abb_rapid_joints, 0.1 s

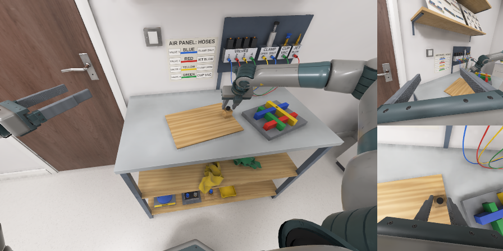R joints 98 59 -111 104 -115 64 70, 684 -413 77, 42 -12 -90, -27 -96 0, 44. L joints 28 30 6 132 -109 67 6, 601 189 334, 68 -73 -7, -71 -68 18, 128. Torso joints 657. Base. Camera 133 -24 584, 67 -20 -71, -29 -96 0
T_ROB_R: MoveAbsJ [98.1,58.7,-110.7,104.5,-114.6,64.4,69.7], vmax, fine, tool0;
T_ROB_R: g_MoveTo 44.2;
T_ROB_L: MoveAbsJ [28.1,30.1,5.5,132.4,-108.9,67.5,5.5], vmax, fine, tool0;
T_ROB_L: g_MoveTo 128.0;
Set_torso [656.8];
Set_base [0.0,0.0,0.0];

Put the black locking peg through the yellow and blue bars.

T_ROB_R: MoveAbsJ [97.7,58.7,-110.8,104.4,-115.0,64.0,69.9], vmax, fine, tool0;
Set_base [0.0,0.1,0.0];
